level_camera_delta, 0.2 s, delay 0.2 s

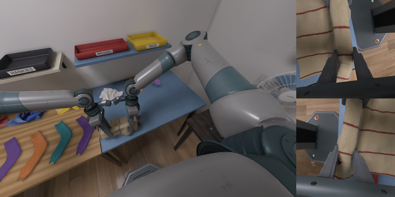R -110 577 269, -12 93 -35, -33 30 90, 31. L -224 576 230, 23 95 -23, 32 -30 -90, 31. Base. Head -23 49. Camera 652, 0 76 65, 100 0 0

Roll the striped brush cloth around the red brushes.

R504515489495500498497 L504515489495500498496 B500500500
